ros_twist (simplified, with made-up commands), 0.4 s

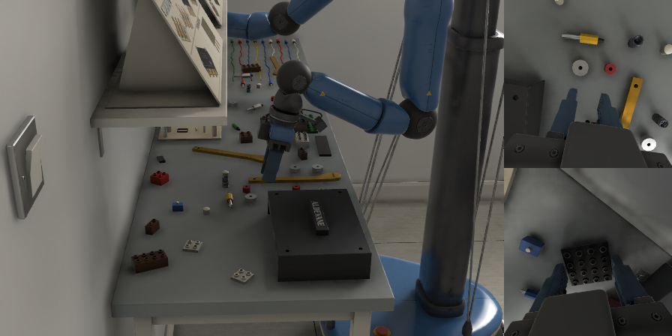R 623 -431 802, 0 0 -100, 70 -71 0, 63. L 413 288 840, 24 6 -97, 1 -100 -6, 31. Base. Camera 509 1688 1505, -4 -91 -42, -100 4 -1

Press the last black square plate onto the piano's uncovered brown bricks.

right_twist: {linear: {x: -0.002, y: 0.001, z: -0.010}, angular: {x: 0.00, y: 0.00, z: 0.00}}
right_gripper: {position: 0.045}
left_twist: {linear: {x: 0.000, y: 0.000, z: 0.000}, angular: {x: 0.00, y: 0.00, z: 0.00}}
left_gripper: {position: 0.031}
cmd_vel: {linear: {x: 0.000, y: 0.000}, angular: {z: 0.000}}
